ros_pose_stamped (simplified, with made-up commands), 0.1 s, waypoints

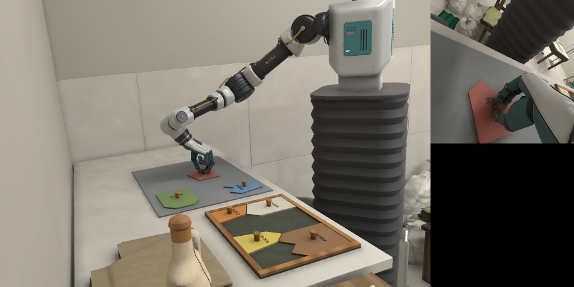R 232 -547 28, 0 0 -100, -47 88 0, 8, tips 15 33 124, 24 56 125, 6 55 125, -10 41 61, -22 40 55. Base. Camera 1411 165 483, -85 -47 -25, -46 88 -8
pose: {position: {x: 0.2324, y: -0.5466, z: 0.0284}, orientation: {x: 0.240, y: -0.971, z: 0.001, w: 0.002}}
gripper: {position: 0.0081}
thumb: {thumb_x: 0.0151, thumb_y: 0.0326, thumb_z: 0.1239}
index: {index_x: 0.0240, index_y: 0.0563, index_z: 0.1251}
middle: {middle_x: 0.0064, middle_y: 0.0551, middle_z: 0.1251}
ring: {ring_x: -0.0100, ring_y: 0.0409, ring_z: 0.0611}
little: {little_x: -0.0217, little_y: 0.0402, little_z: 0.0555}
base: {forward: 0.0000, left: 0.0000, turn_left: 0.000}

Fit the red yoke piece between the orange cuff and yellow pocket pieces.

pose: {position: {x: 0.2322, y: -0.5464, z: 0.0406}, orientation: {x: 0.240, y: -0.971, z: -0.001, w: -0.004}}
gripper: {position: 0.0000}
thumb: {thumb_x: 0.0152, thumb_y: 0.0375, thumb_z: 0.1226}
index: {index_x: 0.0235, index_y: 0.0542, index_z: 0.1244}
middle: {middle_x: 0.0062, middle_y: 0.0535, middle_z: 0.1248}
ring: {ring_x: -0.0100, ring_y: 0.0410, ring_z: 0.0608}
little: {little_x: -0.0214, little_y: 0.0402, little_z: 0.0555}
base: {forward: -0.0003, left: -0.0001, turn_left: 0.000}
